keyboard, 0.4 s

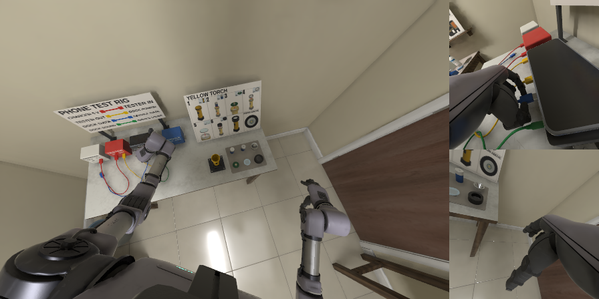R 377 744 60, 0 100 0, 30 0 96, 96, tips 15 -12 123, 26 105 124, 5 106 125, -16 106 122, -40 102 103. L -455 844 299, -10 98 16, 90 2 44, 4, tips 15 -33 108, 22 -59 110, 5 -45 63, -12 -44 56, -28 -40 51. Base. Head 17 69. Camera 876, 0 93 36, 100 0 0

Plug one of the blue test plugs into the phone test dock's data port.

L> a2 w8 x4
